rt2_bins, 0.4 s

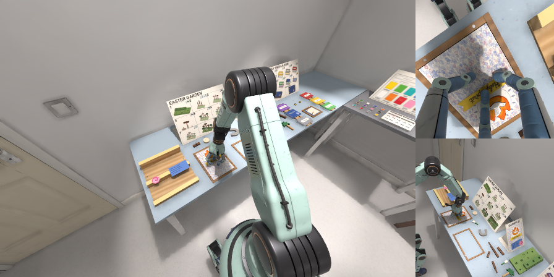R 417 -82 19, -14 20 -97, 86 51 -2, 35, tips 0 -27 147, 23 13 147, -20 12 144. Base. Camera 40 172 734, 58 -32 -75, -48 -88 0

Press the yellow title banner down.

0 129 134 146 128 128 128 123 128 113 128 141 136 128 111 137 127 128 128 128
